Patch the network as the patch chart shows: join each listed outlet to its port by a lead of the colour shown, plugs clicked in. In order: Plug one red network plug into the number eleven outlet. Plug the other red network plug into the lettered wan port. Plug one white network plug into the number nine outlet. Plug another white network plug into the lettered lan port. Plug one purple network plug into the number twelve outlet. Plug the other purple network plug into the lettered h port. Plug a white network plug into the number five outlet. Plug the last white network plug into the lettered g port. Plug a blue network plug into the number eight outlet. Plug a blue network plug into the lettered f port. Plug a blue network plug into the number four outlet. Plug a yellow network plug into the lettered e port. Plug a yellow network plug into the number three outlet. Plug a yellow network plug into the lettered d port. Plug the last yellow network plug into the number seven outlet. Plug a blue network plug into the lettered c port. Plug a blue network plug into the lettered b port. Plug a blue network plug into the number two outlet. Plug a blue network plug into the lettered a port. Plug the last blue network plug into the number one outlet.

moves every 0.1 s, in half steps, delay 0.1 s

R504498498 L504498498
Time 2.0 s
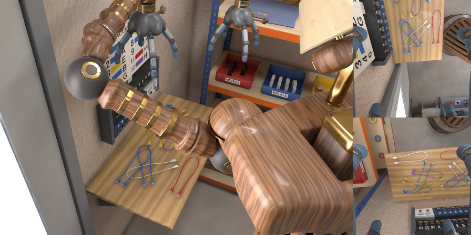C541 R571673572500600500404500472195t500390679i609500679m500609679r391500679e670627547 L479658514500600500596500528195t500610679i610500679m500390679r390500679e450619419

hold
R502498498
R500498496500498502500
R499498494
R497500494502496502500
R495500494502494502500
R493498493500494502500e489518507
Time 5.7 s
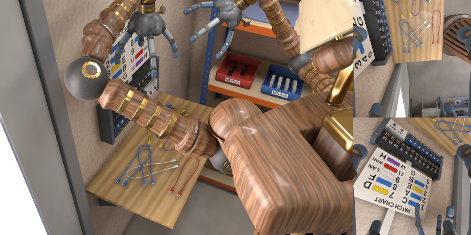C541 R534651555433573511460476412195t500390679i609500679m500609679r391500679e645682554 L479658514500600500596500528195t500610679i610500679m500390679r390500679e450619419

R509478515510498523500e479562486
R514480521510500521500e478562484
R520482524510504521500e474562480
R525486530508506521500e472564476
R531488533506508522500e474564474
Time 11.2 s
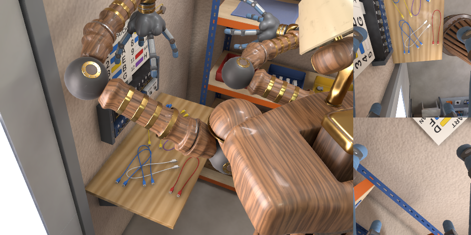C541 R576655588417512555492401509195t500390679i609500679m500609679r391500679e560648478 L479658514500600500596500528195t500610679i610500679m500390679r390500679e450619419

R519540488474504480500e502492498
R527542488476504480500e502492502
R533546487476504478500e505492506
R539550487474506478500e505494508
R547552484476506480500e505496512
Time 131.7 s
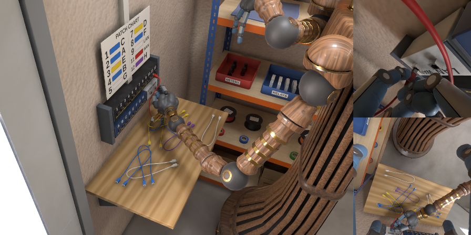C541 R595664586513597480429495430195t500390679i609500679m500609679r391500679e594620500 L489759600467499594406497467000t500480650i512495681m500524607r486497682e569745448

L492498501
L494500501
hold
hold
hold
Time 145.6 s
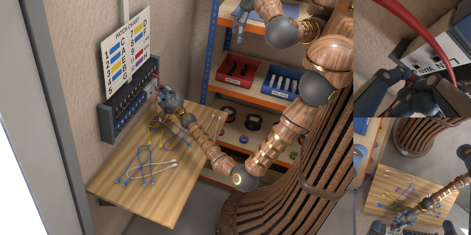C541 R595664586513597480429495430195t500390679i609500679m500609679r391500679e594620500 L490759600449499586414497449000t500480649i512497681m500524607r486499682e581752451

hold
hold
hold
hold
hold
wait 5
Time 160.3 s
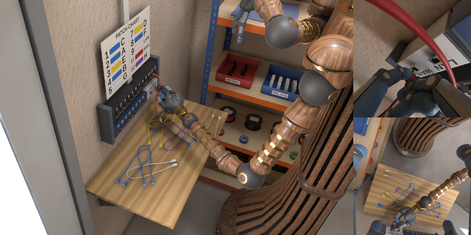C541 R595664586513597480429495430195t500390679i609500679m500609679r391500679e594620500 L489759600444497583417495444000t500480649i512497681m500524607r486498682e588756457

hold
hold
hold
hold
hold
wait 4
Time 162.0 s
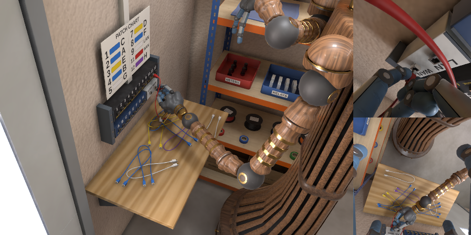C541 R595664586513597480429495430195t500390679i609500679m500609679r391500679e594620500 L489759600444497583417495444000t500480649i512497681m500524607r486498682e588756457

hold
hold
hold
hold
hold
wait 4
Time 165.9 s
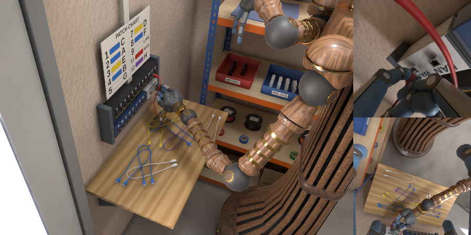C541 R594664586513597480429495430195t500390679i609500679m500609679r391500679e594620500 L488759600446505584416503445000t500480649i512497681m500524607r486499682e573748448

L498500500503518510500
L496502496503520510500
L494502497503518510500
L496500498503516508500
L496500500500514504500
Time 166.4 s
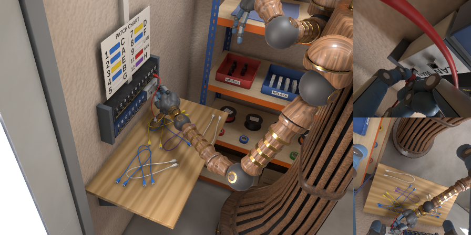C541 R594664586513597480429495430195t500390679i609500679m500609679r391500679e594620500 L488759600458498591410496458000t500480649i512496681m500524607r486498682e575749450

L496500502500510502500
L494498501500506500500
L496498502500504500500
hold
hold
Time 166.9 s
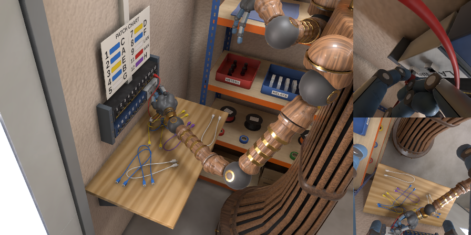C541 R595664586513597480429495430195t500390679i609500679m500609679r391500679e594620500 L487759600466497594406495466000t500480649i512495680m500524607r486497682e572748450

hold
hold
Lt500494491i495509496m500502505r505505496
Lt500494492i494512496
Li493512495
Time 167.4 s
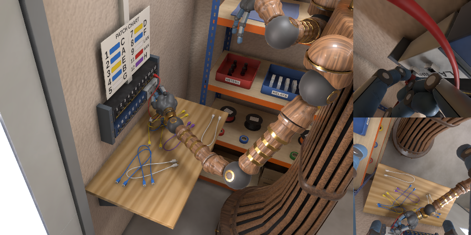C541 R595664586513597480429495430195t500390679i609500679m500609679r391500679e594620500 L487759600466497594406495466000t500480648i512497680m500524607r485499682e572748450

Li489512493
Lt500494494i486509491r506503497
Lt500495495i484506490r506503497
hold
hold
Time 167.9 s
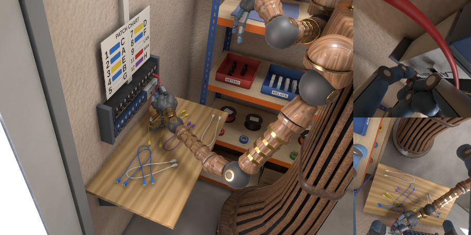C541 R595664586513597479429495430195t500390679i609500679m500609679r391500679e594620500 L487760600466497594406495466000t500480649i511504679m500524607r484500681e572748451

hold
L496496500
L494496501
L492496501
L492496503
L492496501500498500500
Lt500494493i497497499
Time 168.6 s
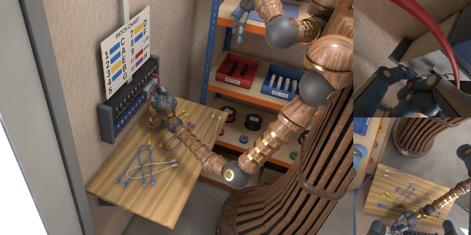C541 R595664586513597480429495430195t500390679i609500679m500609679r391500679e594620500 L487760600466497594406495466000t500480649i510503678m500524606r484500681e572747451

L494494501t500494494i496495499m500501506
Lt500494493i494494498r506504496
Lt500494491i491497496
Li488500495m500502505
Lt500494491i487504493
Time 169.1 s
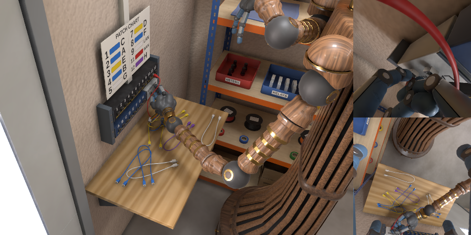C541 R594664586513597480429495430195t500390679i609500679m500609679r391500679e594620500 L485760600466497594406495466000t500480648i510496679m500524607r484502681e571747451

hold
hold
hold
L504494502
L510494499
L516496497
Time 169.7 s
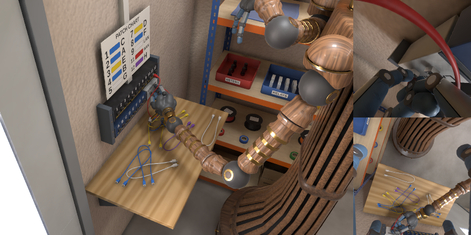C541 R595664586513597479429495430195t500390679i609500679m500609679r391500679e594620500 L486760600466497594406495466000t500479647i508498678m500525606r482504681e572747451

L520496496
L520496496
L514500497
hold
hold
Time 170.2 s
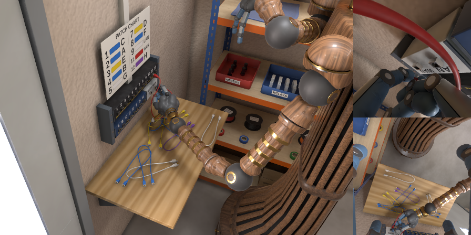C541 R595664586513597479429495430195t500390679i609500679m500609679r391500679e594620500 L489760599465497594406495465000t500479646i507499678m500524606r481505681e574748449

hold
hold
hold
hold
hold
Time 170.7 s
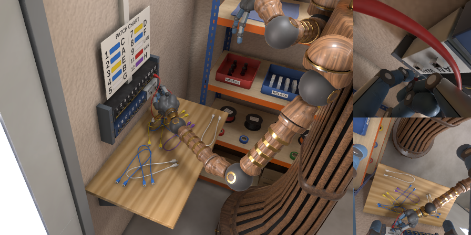C541 R595664586513597480429495430195t500390679i609500679m500609679r391500679e594620500 L489760599466497594406495466000t500480647i507499678m500525606r481505681e574748449

hold
hold
hold
hold
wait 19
L508498499
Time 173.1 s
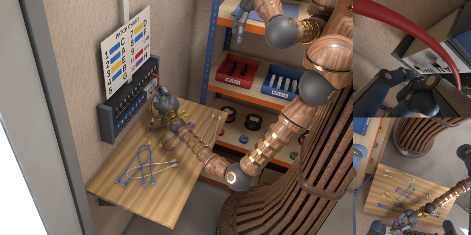C541 R595664586513597480429495430195t500390679i609500679m500609679r391500679e594620500 L489760599466497594406495465000t500479646i507499678m500524606r481505681e574748449

L512498497
L520496494500496500500
L532496493500490500500
L543494488500486500500
L551492485500484504500
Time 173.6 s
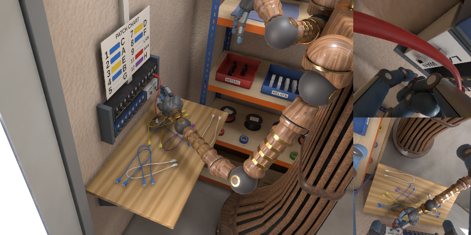C541 R594664586513597479429495430195t500390679i609500679m500609679r391500679e594620500 L493760598462497592408495462000t500479647i507499678m500524606r481505681e578750447

L551490485499484510500
L547490488497488514500
L537490491496498522500
L529490491495506531500
L525492490495510535500e550516520
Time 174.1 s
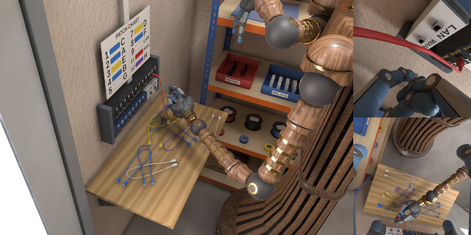C541 R595664586513597479429495430195t500390679i609500679m500609679r391500679e594620500 L506757593454493588414481453000t500479646i507499678m500524606r481505681e596756445

L523492490493514535500e538512519
L523492490493514535500e523508512
L525494490495514533500e513504507
L525492490495516533500e507502507
L523492490495516535500e499500506
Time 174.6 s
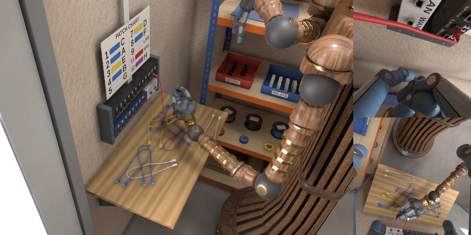C541 R595664586513597479429495430195t500390679i609500679m500609679r391500679e594620500 L512755590468485594420451465000t500479647i507499678m500525606r481505681e605759448

L521494488495516535500e495500507
L519496486495516533500e490500505
L519498486497518532500
L517500484497518532500
L517502482497518532500
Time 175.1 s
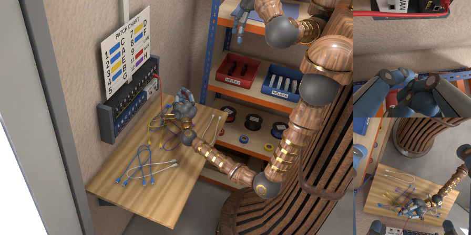C541 R595664586513597480429495430195t500390679i609500679m500609679r391500679e594620500 L518754586489482598436426479000t500479646i507499678m500524606r481505681e604759449

L514506481497518532500
L514506481497518532500
L514506481497520532500
L514504481497520530500
L512504481497520530500
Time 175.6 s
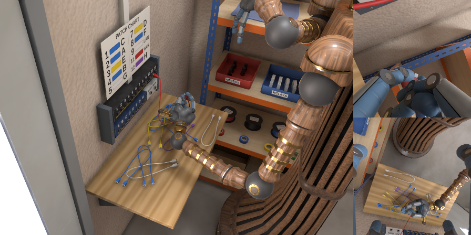C541 R595664586513597480429495430195t500390679i609500679m500609679r391500679e594620500 L522756581511485598459409491000t500479647i507499678m500525606r481505681e596757446

L512504481499522530500
L514506481499522530500
L517506482497522530500
L515504483496524528500
L515504483498524528500
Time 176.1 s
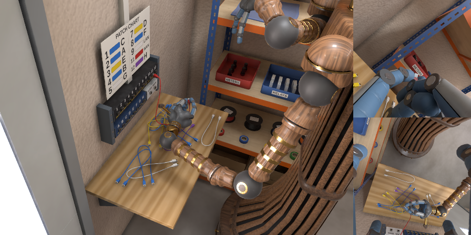C541 R594664586513597480429495430195t500390679i609500679m500609679r391500679e594620500 L526758576532493594483401498000t500479646i507499678m500524606r481505681e582751442

L512504481498524528500
L515504483498524528500
L515504483498524528500
L517504482496526528500
L517504482496526526500
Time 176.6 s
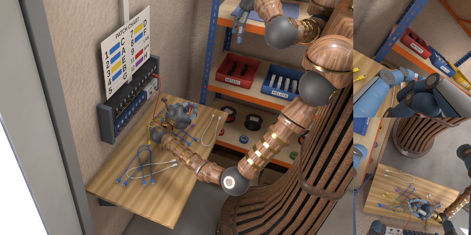C541 R594664586513597480429495430195t500390679i609500679m500609679r391500679e594620500 L529760570553506585511401500000t500479647i507499678m500524606r481505681e568743440

L515504483496526526500
L513504485496528526500
L511508487496528524500
L507512487496528524500
L505514490496528524500
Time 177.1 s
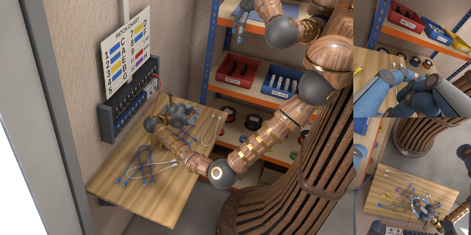C541 R595664586513597480429495430195t500390679i609500679m500609679r391500679e594620500 L533763564570525567537407496000t500479646i507499678m500524606r481505681e555734441

L501516492496528524500
L499518492496530522500
L499520492496530522500
L499520492494530523500
L499520492494530523500
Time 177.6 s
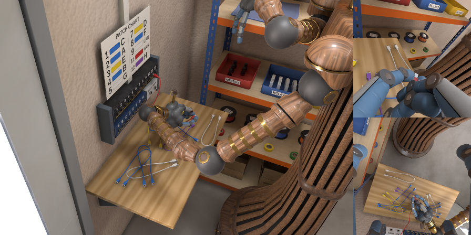C541 R594664586513597480429495430195t500390679i609500679m500609679r391500679e594620500 L533769561578544544554417486000t500479647i507499678m500525606r481505681e543724448

L499520494494530523500
L501520494492530521500
L499520494490530521500
L499522492490530521500
L501522492492530519500
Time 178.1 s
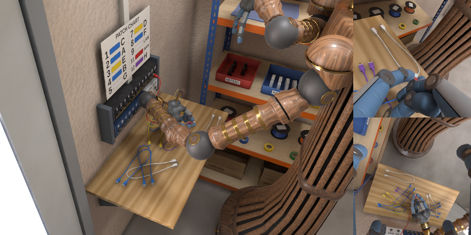C541 R595664586513597480429495430195t500390679i609500679m500609679r391500679e594620500 L532776557577562518564428474000t500479646i507499678m500524606r481505681e534714457

L501522492490530519500
L501522494488530519500
L503522494487530517500
L503524492487532517500
L501526492487532517500
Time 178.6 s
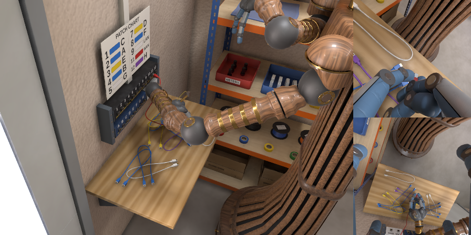C541 R595664586513597480429495430195t500390679i609500679m500609679r391500679e594620500 L532783554567574489566435462000t500479647i507499678m500525606r481505681e529707469

L501528492485528517500
L503528494487526515500
L504528496489522513500
L502528496491516509500
L502524498495510507500
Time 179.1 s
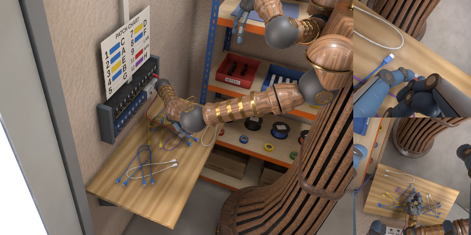C541 R595664586513597480429495430195t500390679i609500679m500609679r391500679e594620499 L531792551551579466563439453000t500479646i507499678m500524606r481505681e527703481

L504518500
L504510500
hold
hold
hold
L504500502500508500500
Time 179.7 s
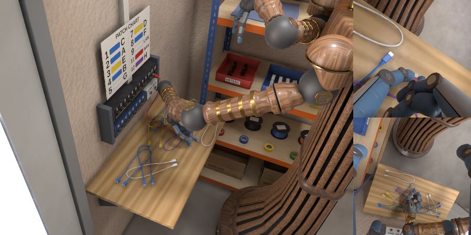C541 R595664586513597480429495430195t500390679i609500679m500609679r391500679e594620499 L531795550548579463563439452000t500479647i507499678m500525606r481505681e528703484

L508500503500516500500
L512498505500524500500
L517498507500530500500e497480536
L514500505500528500500e493472539
L510500505500522502500
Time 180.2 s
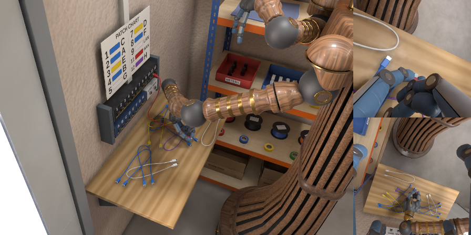C541 R595664586513597480429495430195t500390679i609500679m500609679r391500679e594620500 L532796551543579457555439443000t500479646i507499678m500524606r481505681e528701489

L508504503500512500500
L504508502500504500500
L502508500
L502508500
L502508500
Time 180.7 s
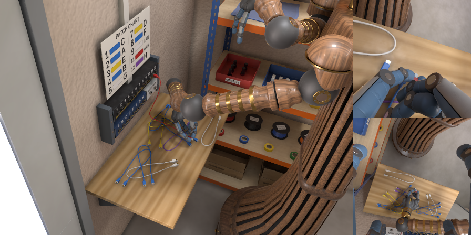C541 R595664586513597480429495430195t500390679i609500679m500609679r391500679e594620499 L534798551536579451547439436000t500479647i507499678m500525606r481505681e528699492

L504508500
L504508500
L502510500
L502510502
L502508502
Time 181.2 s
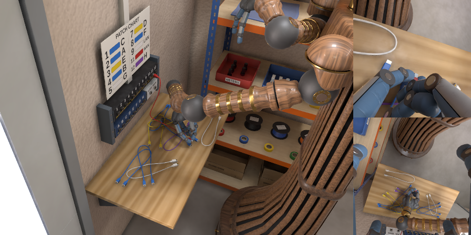C541 R595664586513597479429495430195t500390679i609500679m500609679r391500679e594620499 L534800551536579451547439436000t500479646i507499678m500524606r481505681e528700493

L502508500
L502508500
L502506500
L502504500
hold
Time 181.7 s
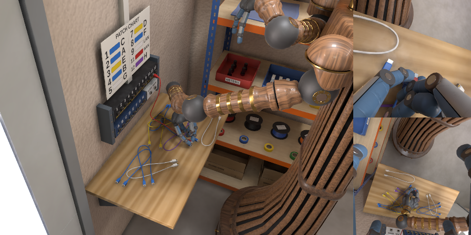C541 R595664586513597479429495430195t500390679i609500679m500609679r391500679e594620499 L534803551536579451547439436000t500479647i507499678m500525606r481505681e529701494

hold
hold
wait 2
L508498499
L514500499
L516502499
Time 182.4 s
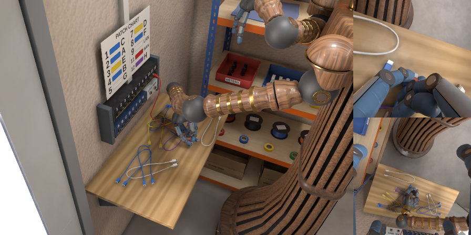C541 R595664586513597479429495430195t500390679i609500679m500609679r391500679e594620500 L534803551536580451547439436000t500479647i507499678m500524606r481505681e529702494

L514502499
L508504499
hold
hold
L502500502
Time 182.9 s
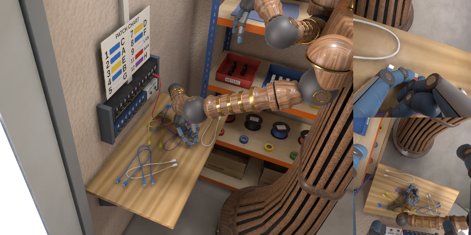C541 R595664586513597479429495430195t500390679i609500679m500609679r391500679e594620500 L536804551536579451547439436000t500480646i507499678m500524606r481505681e530702493

hold
hold
Li508500501r494492500
Lr492488500
Lt500495494r492487500
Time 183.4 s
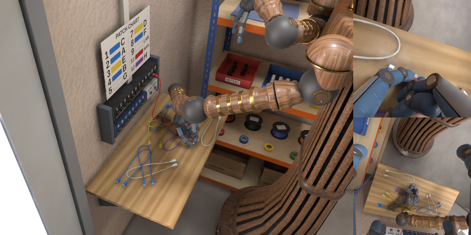C541 R595664586513597479429495430195t500390679i609500679m500609679r391500679e594620500 L536805551536579451547439436000t500479647i507499677m500524606r480504681e530703493

Li508500501r498495498
Lt500495495i508501501r504504498
Lt500494495i505501501r506507498
hold
Lt500494491
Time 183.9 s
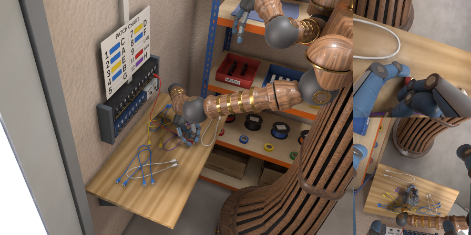C541 R595664586513597479429495430195t500390679i609500679m500609679r391500679e594620500 L536805551536579451547439436000t500480649i519500679m500524606r478498679e530703493

Lt500494492
Lt500494491
hold
Lt500495493
hold
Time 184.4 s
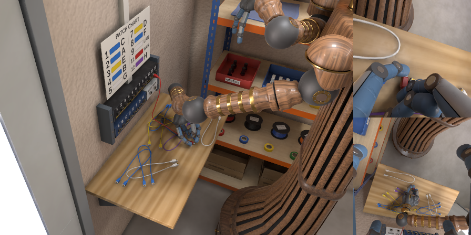C541 R595664586513597479429495430195t500390679i609500679m500609679r391500679e594620500 L536805551536579451547439436000t500479646i520500679m500524606r480499679e530703493

Lt500495494
Lt500495494
Lt500495495
Lt500494495
L504496500
L504492500t500494491
L502486504t500494491
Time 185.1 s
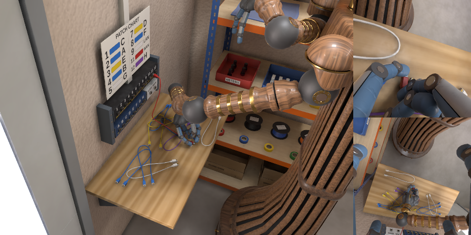C541 R595664586513597479429495430195t500390679i609500679m500609679r391500679e594620500 L536804551536579451547439436000t500480649i520500679m500524606r480499679e530702493

L505480508498500500500
L507476511
L509472515
L512472517t500495494
L512474517t500495494
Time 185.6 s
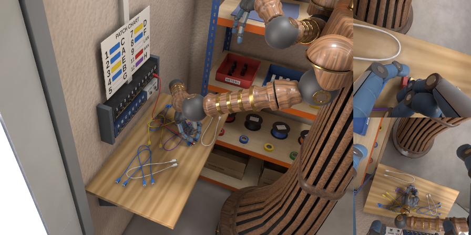C541 R595664586513597479429495430195t500390679i609500679m500609679r391500679e594620499 L537799553536579451547439437000t500479647i520500679m500524606r480499679e529700494

L509480513t500495495
L507486509
hold
L502496502t500494491
hold
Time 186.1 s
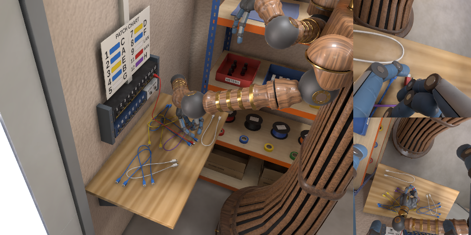C541 R595664586513597479429495430195t500390679i609500679m500609679r391500679e594620499 L539795556536579451547439436000t500480648i520500679m500524606r480499679e528698496

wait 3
L502500500t500495494
L502500498
Lt500495495
Lt500495495
Lt500495496
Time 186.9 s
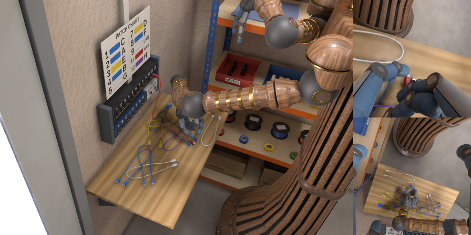C541 R595664586513597479429495430195t500390679i609500679m500609679r391500679e594620500 L539795556536579451547439437000t500480648i520500679m500525605r480499679e528698496

Lt500494494
L500498502t500494491
L500500502502496502500t500494491
L500500502502490504500
L498502502505484506500
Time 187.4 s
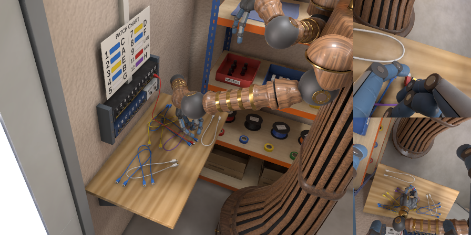C541 R595664586513597479429495430195t500390679i609500679m500609679r391500679e594620499 L539795556537580452549440437000t500479646i520500679m500524606r480499679e528698495

L496504504507478507500
L496504502507474509500t500495494
L496504504507474511500
L496504504507474511500t500495495
L496502504507474509500
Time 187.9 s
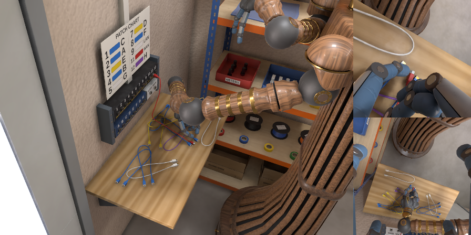C541 R595664586513597479429495430195t500390679i609500679m500609679r391500679e594620500 L537797558539585465567448447000t500480647i520500679m500525605r480499679e526699487

L496502504507476507500t500495496
L498502504505482506500t500494494
L500502502504488504500t500494491
Lt500494491
L502500502500498502500t500494491
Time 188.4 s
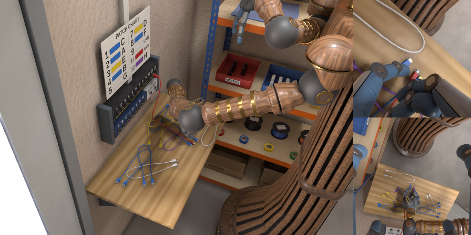C541 R595664586513597479429495430195t500390679i609500679m500609679r391500679e594620500 L536798559539589476578455457000t500479647i520500679m500524606r480499679e526700479

hold
Lt500495493
Lt500495494
L506502495
L511506485t500495495
L516514475t500495495e508518473
